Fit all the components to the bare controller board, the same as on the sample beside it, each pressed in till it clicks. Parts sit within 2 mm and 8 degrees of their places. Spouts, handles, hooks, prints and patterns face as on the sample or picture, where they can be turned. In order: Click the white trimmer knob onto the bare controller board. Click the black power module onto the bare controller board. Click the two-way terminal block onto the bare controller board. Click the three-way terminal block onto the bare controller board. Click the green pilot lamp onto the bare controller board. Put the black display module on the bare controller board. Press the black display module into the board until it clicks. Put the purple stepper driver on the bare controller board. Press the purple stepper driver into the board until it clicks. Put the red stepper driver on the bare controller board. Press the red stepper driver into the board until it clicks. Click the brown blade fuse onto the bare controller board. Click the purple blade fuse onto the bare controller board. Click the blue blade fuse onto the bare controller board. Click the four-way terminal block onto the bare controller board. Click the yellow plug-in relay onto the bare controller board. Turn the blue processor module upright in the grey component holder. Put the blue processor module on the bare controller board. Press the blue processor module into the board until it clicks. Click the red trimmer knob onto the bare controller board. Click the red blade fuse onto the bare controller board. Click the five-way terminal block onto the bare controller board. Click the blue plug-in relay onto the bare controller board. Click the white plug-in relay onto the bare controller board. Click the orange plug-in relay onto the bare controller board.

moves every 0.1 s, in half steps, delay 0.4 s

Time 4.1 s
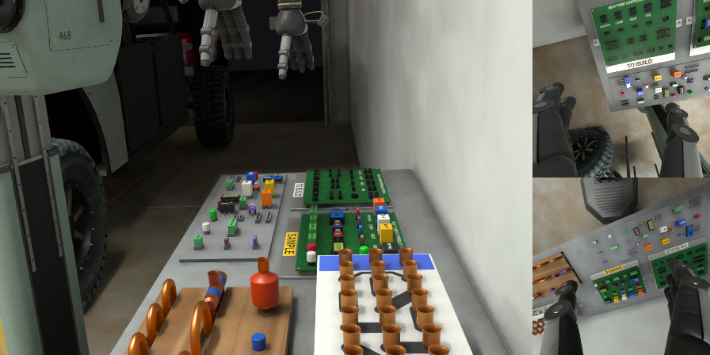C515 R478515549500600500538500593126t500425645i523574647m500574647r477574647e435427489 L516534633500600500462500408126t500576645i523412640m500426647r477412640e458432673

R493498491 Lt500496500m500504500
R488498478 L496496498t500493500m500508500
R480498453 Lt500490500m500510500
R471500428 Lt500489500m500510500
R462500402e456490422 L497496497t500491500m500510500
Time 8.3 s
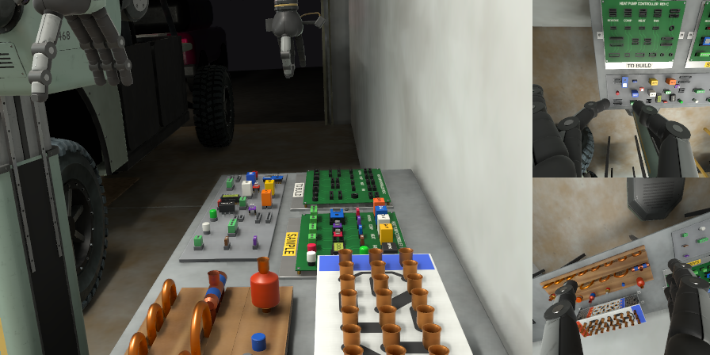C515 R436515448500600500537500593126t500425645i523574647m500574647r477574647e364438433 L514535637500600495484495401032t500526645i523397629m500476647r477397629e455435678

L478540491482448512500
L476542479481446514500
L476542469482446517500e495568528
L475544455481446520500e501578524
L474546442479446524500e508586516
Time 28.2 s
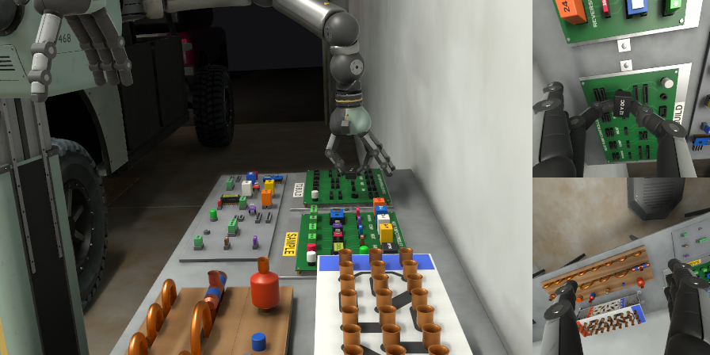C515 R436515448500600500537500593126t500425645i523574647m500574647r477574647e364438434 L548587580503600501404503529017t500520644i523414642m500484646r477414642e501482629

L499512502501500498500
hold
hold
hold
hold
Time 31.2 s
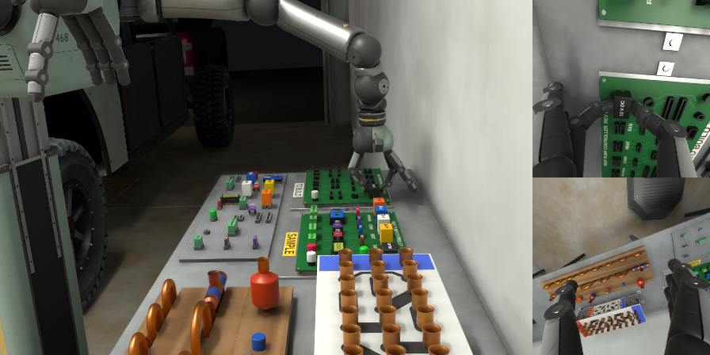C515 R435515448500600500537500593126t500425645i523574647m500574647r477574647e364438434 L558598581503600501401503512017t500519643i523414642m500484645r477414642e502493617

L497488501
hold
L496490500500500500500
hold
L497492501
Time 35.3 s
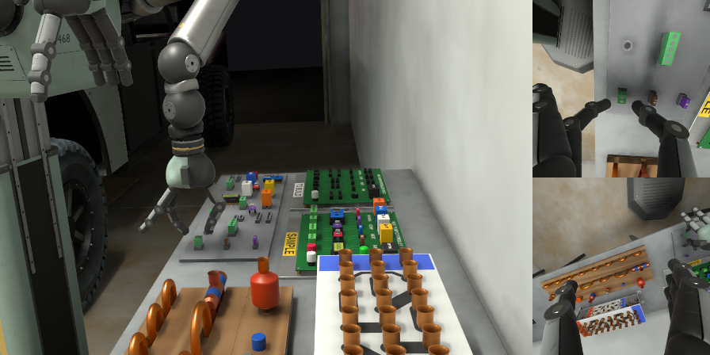C515 R436515447500600500537500593126t500425645i523574647m500574647r477574647e364438434 L461595522502600501600498491029t500525645i523402633m500477646r477402633e487473569

L503518503t500495500m500504500e507526505
L501514503t500495500m500504500e511528511
Lt500495500m500504500e506522507
L499502502t500495500m500504500
Lt500495500m500504500
Lt500495500m500504500
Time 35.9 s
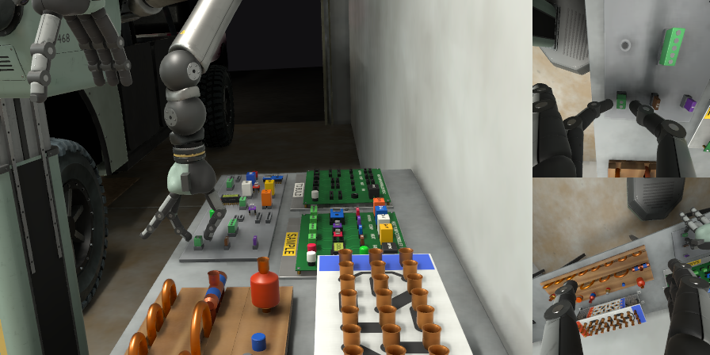C515 R436515447500600500537500593126t500425645i523574647m500574647r477574647e364438434 L462599522502600500599498487021t500520645i523402633m500481646r477402633e487475569

Lt500499500m500501500
L499494502t500492496i500497498m500513494r500497498
L498476504t500484492i500501500m500525487r500501500
L503456508t500479489i500504503m500532482r500504503
L519442534499500502500i500506505r500506505
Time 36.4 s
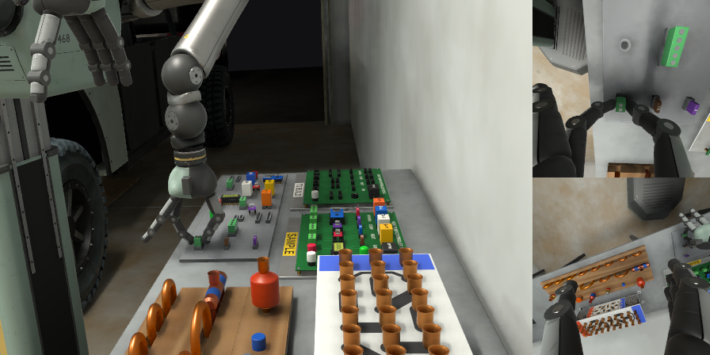C515 R436515447500600500537500593126t500425645i523574647m500574647r477574647e364438434 L462600522502600500599498487011t500514645i523402633m500485647r477402633e488478570

L535440562i500506505r500506505
L552460588i500507505r500507505
L563484606501500503500e532472602
L566496609e528486611
L567498610i500504502r500504502e530520638
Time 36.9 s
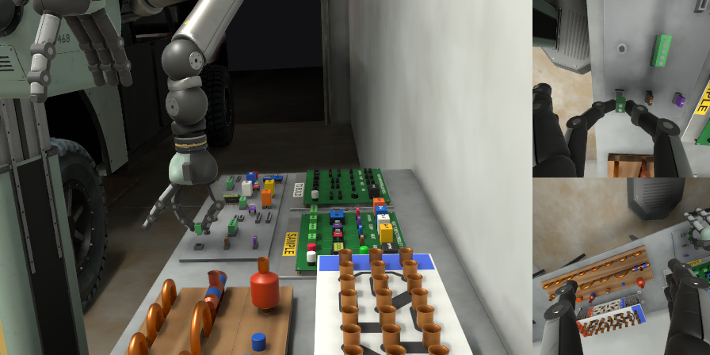C515 R436515447500600500537500593126t500425645i523574647m500574647r477574647e364438434 L464592524502600500599498487007t500513644i523404635m500487645r477404635e490472575

L567500612501500503500i500504502r500504503e523540650
L567500612i500505503r500505503e507536641
L569500612i500505503r500503502e493532638
L567498612r500499499e482520624
L567498610501498503500i500502501r500499499e473526614
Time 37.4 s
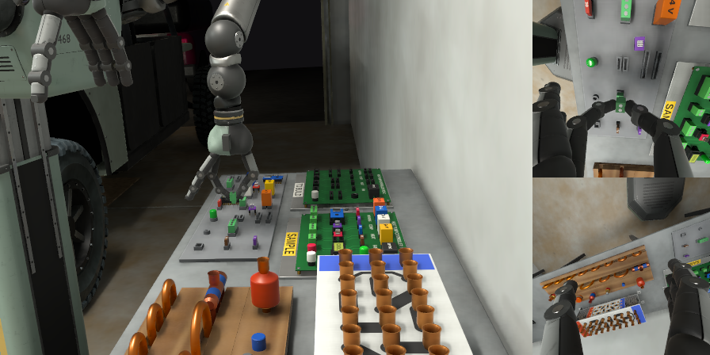C515 R436515447500600500537500593126t500425645i523574647m500574647r477574647e364438434 L481587551500600500599500487007t500513644i523412640m500487645r477412640e500468605

L569498612e466522603
L565500611r500502501
L567498610500500500500i500501500r500503502
L566498609502500501500e466512562
L566498609e470514552
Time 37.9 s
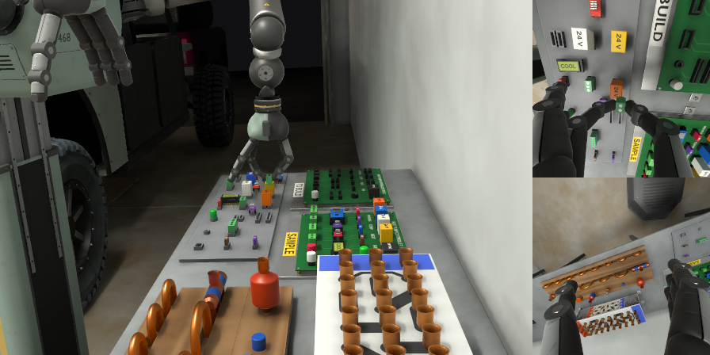C515 R436515448500600500537500593126t500425645i523574647m500574647r477574647e364438434 L500587580498600501599503488007t500513644i523418644m500487645r477415642e498475642

L559502598502500501500i500502501r500500499
L551510586
L537524563500500500500i500503501r500500499
L526532543r500504502
L511532522e503522497
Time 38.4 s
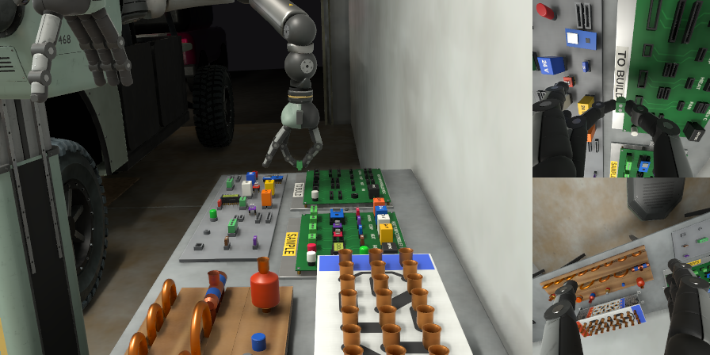C515 R436515448500600500537500593126t500425645i523574647m500574647r477574647e364438434 L519587610496600502599505488007t500513644i523420644m500487645r477418644e488478664

L502524505e506524496
L498514499
L498502499
hold
hold
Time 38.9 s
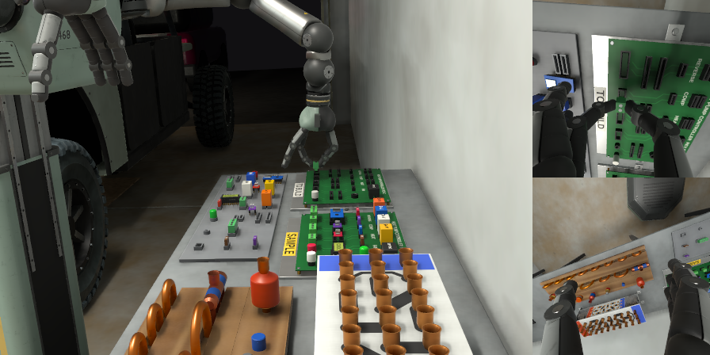C515 R436515448500600500537500593126t500425645i523574647m500574647r477574647e364437433 L528593625495600502599506488007t500513644i523423645m500487645r477421644e486482667

L497502501
L496506500502498501500
L496508500
L498508499
L498508499
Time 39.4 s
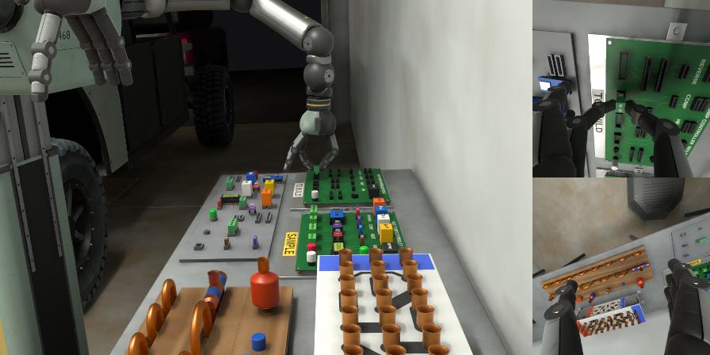C515 R436515448500600500537500593126t500425645i523574647m500574647r477574647e364437433 L528595625495600502599505488007t500513644i523423645m500487645r477422645e486484667

L497508501
L497506501
hold
hold
hold
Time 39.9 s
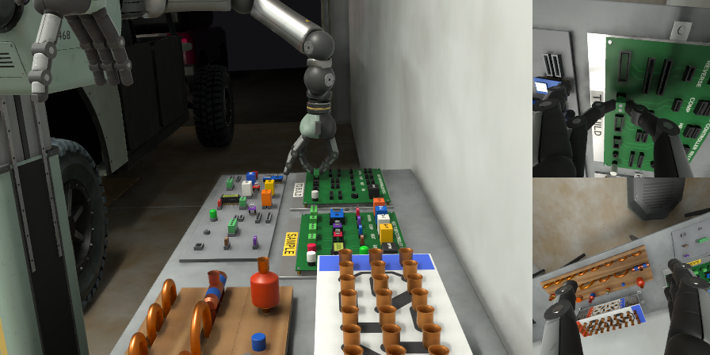C515 R436515448500600500537500593126t500425645i523574647m500574647r477574647e364437433 L528598625495600503599506489007t500513644i523423645m500487645r477422645e487485666

L498514499
L498526499
L497528501
L496530500
L496532500
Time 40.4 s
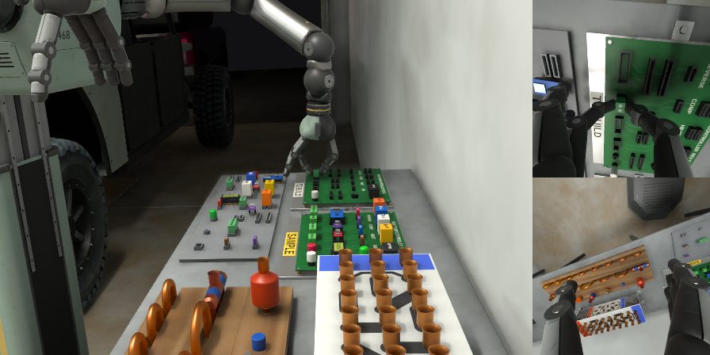C515 R436515448500600500537500593126t500425645i523574647m500574647r477574647e364437433 L528598625495600503599506489007t500512644i523423645m500487645r477422645e487485666

L495526502
L493506501
L493488501
L496488500
hold
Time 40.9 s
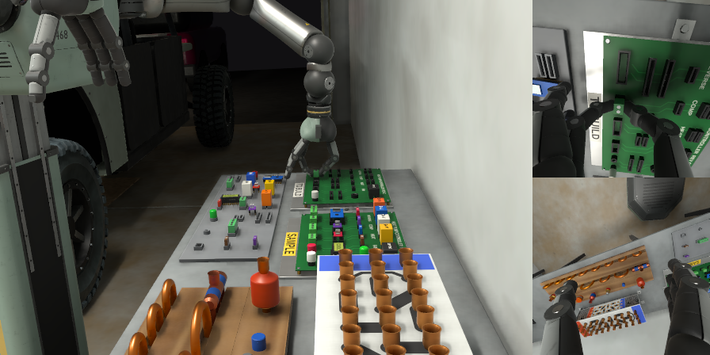C515 R435515447500600500537500593126t500425645i523574647m500574647r477574647e365437433 L529599625495600503599505489007t500510642i523423645m500485644r477422645e488486665

hold
hold
L498496499t500484492m500524488
L498498499t500494498m500508497
L498498499t500500499m500499500
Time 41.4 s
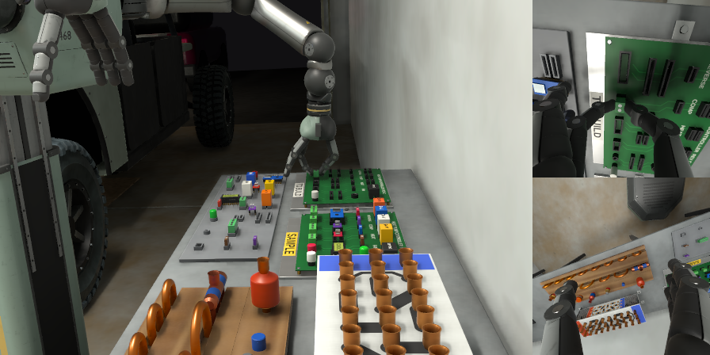C515 R436515448500600500537500593126t500425645i523574647m500574647r477574647e364437433 L528598625494600503599506489007t500512643i523423645m500487646r477422645e487485666

L498496499t500501500
L496480498
L490460494t500501500m500500499
L470450473499500497500t500502499m500498499
L445454449t500508500i500492496m500493500r500492496
L427470431501500498500t500509501i500486492m500493501r500486492e504488495
L418488421501502498500t500508501i500486492m500494501r500482488e516494483
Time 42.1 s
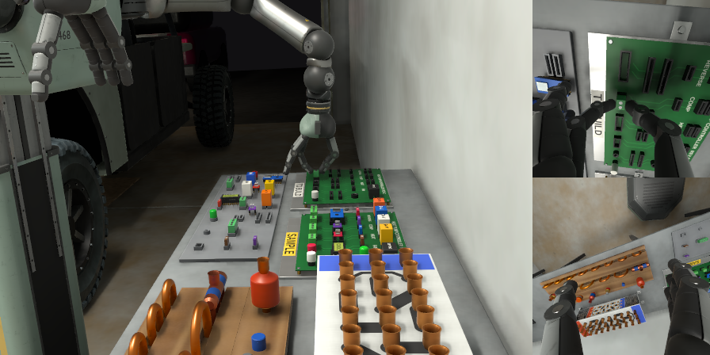C515 R436515448500600500537500593126t500425645i523574647m500574647r477574647e364437433 L528596625495600503599506489012t500514644i523423645m500485646r477422645e487485666

L416498416499502497500i500487492r500487491e520498472
L414500415499500497500i500490493r500489492
L410500413499500497500i500491494
L413500417499500497500i500493495r500495496
L422502427499500497500t500501500
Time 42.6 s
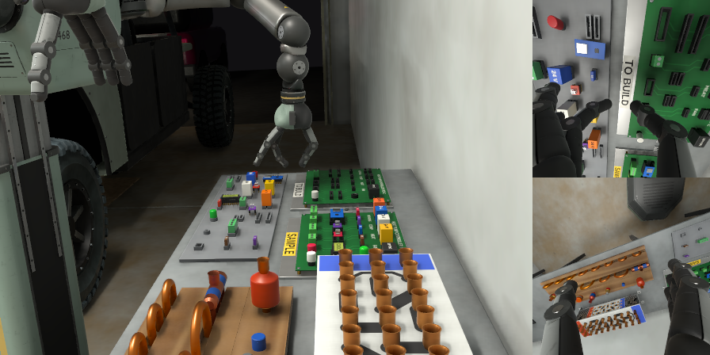C515 R436515448500600500537500593126t500425645i523574647m500574647r477574647e364437433 L511588609497600502599503488027t500523644i523410638m500478646r477407637e486481667

L431506435i500498498
L447516450
L462524465e518518451
L479526483498500499500i500497497e509512467
L491522496e503512488
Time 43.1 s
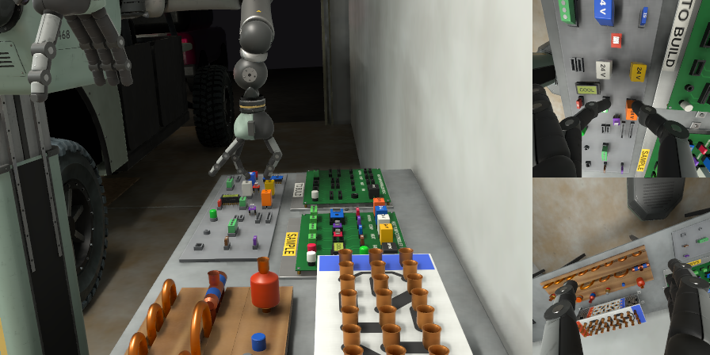C515 R436515448500600500537500593126t500425645i523574647m500574647r477574647e364437433 L488588587501600501599499488029t500525645i523398630m500477646r477398630e494484653

L497512501
hold
hold
hold
L498508499501502498500t500497500i500498498m500503500
